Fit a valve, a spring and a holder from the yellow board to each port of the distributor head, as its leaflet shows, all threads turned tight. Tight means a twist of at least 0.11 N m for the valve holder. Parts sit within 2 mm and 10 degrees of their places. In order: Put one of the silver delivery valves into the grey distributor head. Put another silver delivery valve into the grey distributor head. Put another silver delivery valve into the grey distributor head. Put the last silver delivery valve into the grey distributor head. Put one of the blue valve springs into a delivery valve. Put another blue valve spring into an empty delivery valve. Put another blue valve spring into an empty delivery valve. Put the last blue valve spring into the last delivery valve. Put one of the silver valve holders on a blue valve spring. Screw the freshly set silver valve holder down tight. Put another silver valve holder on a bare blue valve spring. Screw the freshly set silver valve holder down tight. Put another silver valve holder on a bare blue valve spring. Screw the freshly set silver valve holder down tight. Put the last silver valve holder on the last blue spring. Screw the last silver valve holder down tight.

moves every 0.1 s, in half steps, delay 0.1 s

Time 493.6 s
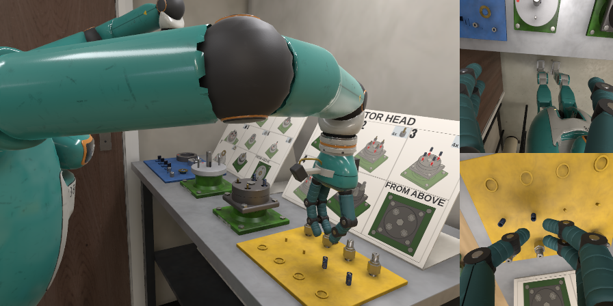C514 R546572387500600501463499593016t500483645i512516647m488515646e502502328 L461521484500600501548501412126t500575645i512426647m488426647e399484519

hold
hold
R500512502
R501524504
R501534504
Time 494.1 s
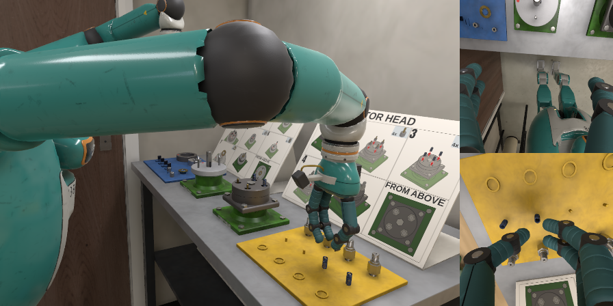C514 R546574386500600500463500593016t500483645i512516647m488515646e502502328 L461521484500600501548501412126t500575645i512426647m488426647e399484519

R501536502
R500532500
R500524500
R500514500
hold
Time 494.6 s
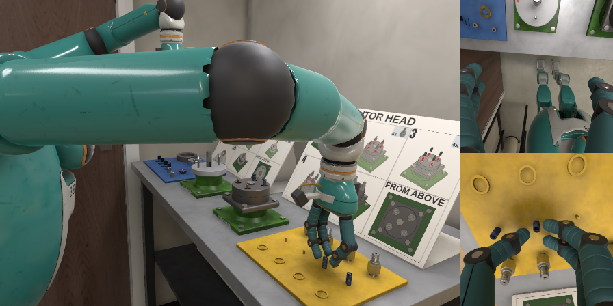C514 R547582387500600500463500593016t500483645i512516647m488515646e503506329 L461521484500600501548501412126t500575645i512426647m488426647e399484519

hold
Rt500504500i500495499m500496500
Ri500494499
Rt500504500i500494500m500495500
Rt500504500i500495500m500495500
Rt500504500i500496500m500495500
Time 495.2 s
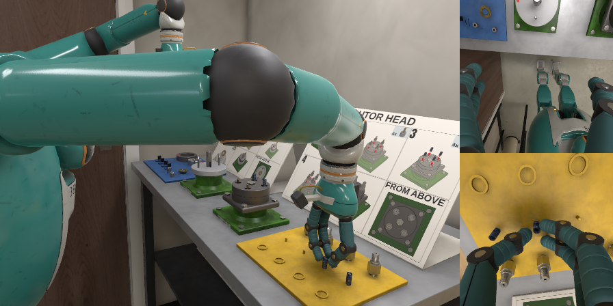C514 R547582387500600500463500593008t500487645i512511646m488512646e503507329 L461521484500600501548501412126t500575645i512426647m488426647e399484519

Rt500504500i500495500m500495500
Rt500499500i500499500m500495500
Rt500502499i500498499m500499499
Rt500503498i500497498m500500499
Rt500505498i500496498m500500499
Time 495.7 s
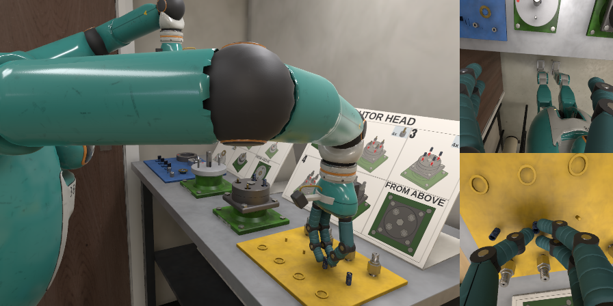C514 R547582387500600500463500593002t500488646i512509647m488506646e503507329 L461522484500600501548501412126t500575645i512426647m488426647e399484519

R500498500t500504499
R500492500
R500488500
R500484500
R500484500
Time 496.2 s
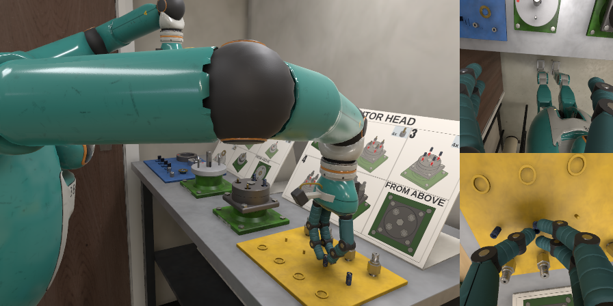C514 R547581387500600500463500593000t500490645i512509647m488506646e503506329 L461521484500600501548501412126t500575645i512426647m488426647e399484519

R500488500
hold
hold
hold
R494472507e497480503
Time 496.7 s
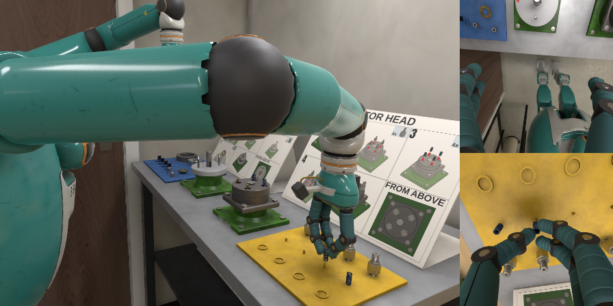C514 R547579387500600500463500593000t500490645i512509647m488506646e502505329 L461522484500600500548501412126t500575645i512426647m488426647e399484519

R488446518498502500500
R472438541500504500500
R457452562500504502500
R449456576501506502500
R446458580501508502500
